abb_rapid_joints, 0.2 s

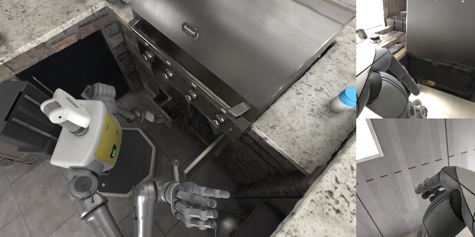R joints 67 61 -20 131 147 73 -92, 593 -244 970, 91 -3 42, -41 -30 86, 104, tips 9 -10 133, 25 112 135, 7 113 135, -11 113 131. L joints -45 30 -23 124 35 25 -64, 332 302 180, 89 21 -41, -45 61 -65, 9, tips 16 -33 134, 17 -70 135, 6 -47 80, -11 -44 71. Torso joints 310. Camera 523 -249 1395, -6 42 -90, 100 6 -4
T_ROB_R: MoveAbsJ [66.7,61.2,-20.4,130.8,147.2,72.6,-92.2], vmax, fine, tool0;
T_ROB_R: g_MoveTo 103.7;
T_ROB_R: Set_thumb [8.8,-10.0,133.1];
T_ROB_R: Set_index [24.9,112.3,134.9];
T_ROB_R: Set_middle [6.5,112.7,135.3];
T_ROB_R: Set_ring [-11.4,113.1,131.3];
T_ROB_L: MoveAbsJ [-44.9,30.1,-23.2,123.6,34.6,25.2,-64.3], vmax, fine, tool0;
T_ROB_L: g_MoveTo 8.9;
T_ROB_L: Set_thumb [15.7,-33.2,134.2];
T_ROB_L: Set_index [16.6,-69.7,135.3];
T_ROB_L: Set_middle [6.4,-46.9,79.8];
T_ROB_L: Set_ring [-11.1,-43.8,71.4];
Set_torso [310.4];

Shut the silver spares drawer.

T_ROB_R: Set_thumb [8.8,-9.9,133.1];
T_ROB_R: Set_index [24.9,112.2,134.9];
T_ROB_R: Set_ring [-11.4,113.0,131.4];
T_ROB_L: MoveAbsJ [-42.1,28.7,-19.5,122.1,35.1,22.9,-66.3], vmax, fine, tool0;
T_ROB_L: g_MoveTo 11.2;
T_ROB_L: Set_thumb [15.7,-30.2,134.2];
T_ROB_L: Set_index [16.0,-69.7,135.3];
T_ROB_L: Set_middle [6.2,-47.1,80.0];
T_ROB_L: Set_ring [-11.1,-43.8,71.5];
